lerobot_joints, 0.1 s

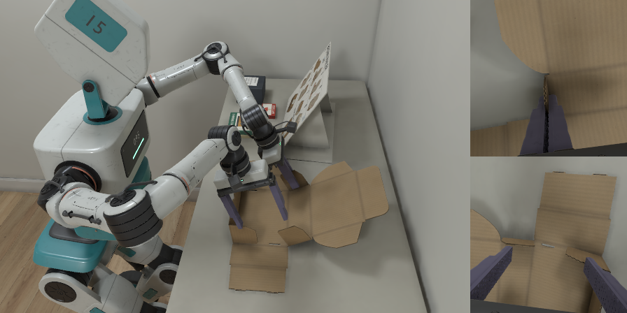R joints 118 35 -103 107 -85 80 -19, 495 -128 103, 33 1 -94, -94 0 -33, 111. L joints 110 26 -111 96 -100 68 -106, 580 101 38, 46 1 -89, 1 -100 0, 2. Torso joints 210. Base. Camera 548 -935 893, -11 80 -59, 99 12 -3
{"right_j1.pos": 118.0, "right_j2.pos": 34.9, "right_j3.pos": -102.9, "right_j4.pos": 107.1, "right_j5.pos": -85.3, "right_j6.pos": 80.1, "right_j7.pos": -19.3, "right_grip.pos": 87, "left_j1.pos": 110.4, "left_j2.pos": 25.6, "left_j3.pos": -110.7, "left_j4.pos": 96.3, "left_j5.pos": -99.6, "left_j6.pos": 67.7, "left_j7.pos": -105.8, "left_grip.pos": 2, "t1.pos": 209.5, "forward.pos": 0.0, "left.pos": 0.0, "turn_left.pos": 0.0}

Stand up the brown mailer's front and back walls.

{"right_j1.pos": 117.4, "right_j2.pos": 34.6, "right_j3.pos": -103.7, "right_j4.pos": 107.2, "right_j5.pos": -86.7, "right_j6.pos": 79.3, "right_j7.pos": -18.6, "right_grip.pos": 88, "left_j1.pos": 111.8, "left_j2.pos": 27.9, "left_j3.pos": -114.4, "left_j4.pos": 108.3, "left_j5.pos": -116.3, "left_j6.pos": 66.0, "left_j7.pos": -90.7, "left_grip.pos": 0, "t1.pos": 208.7, "forward.pos": -0.2, "left.pos": 0.0, "turn_left.pos": 0.0}
